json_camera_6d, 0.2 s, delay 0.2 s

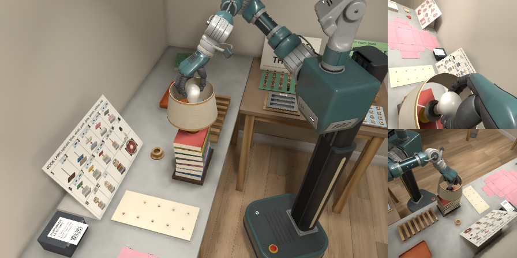R -4 -135 1071, 3 73 69, -91 30 -28, 48, tips 15 15 124, 24 78 125, 6 79 125, -10 43 56, -22 41 51. Base. Camera 1054, -1 -72 -69
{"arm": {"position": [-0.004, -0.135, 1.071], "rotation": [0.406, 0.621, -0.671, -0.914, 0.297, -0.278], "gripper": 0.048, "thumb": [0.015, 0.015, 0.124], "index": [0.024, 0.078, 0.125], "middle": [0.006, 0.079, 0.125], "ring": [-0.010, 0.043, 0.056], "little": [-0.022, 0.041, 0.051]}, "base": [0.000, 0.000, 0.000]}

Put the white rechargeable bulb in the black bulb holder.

{"arm": {"position": [-0.004, -0.129, 1.078], "rotation": [0.406, 0.621, -0.671, -0.913, 0.298, -0.277], "gripper": 0.034, "thumb": [0.016, 0.037, 0.120], "index": [0.023, 0.066, 0.123], "middle": [0.006, 0.067, 0.122], "ring": [-0.010, 0.043, 0.056], "little": [-0.021, 0.041, 0.051]}, "base": [0.000, 0.000, 0.000]}
